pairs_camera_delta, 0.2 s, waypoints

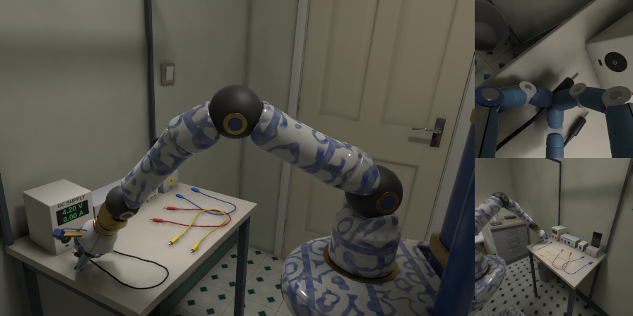R -392 253 856, -58 63 52, 8 -59 81, 1, tips 0 -9 133, 5 3 130, -8 6 133. Base. Camera 564, 5 -94 -33

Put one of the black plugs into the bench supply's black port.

position x=-10 y=-18 z=+6 rotation rx=+1.9 ry=+3.6 rz=+4.9 grip=-1 thumb thumb_x=+0 thumb_y=+6 thumb_z=-4 index index_x=-3 index_y=-2 index_z=-2 middle middle_x=+7 middle_y=-6 middle_z=-6 | base forward=+0 left=+0 turn_left=+0.0
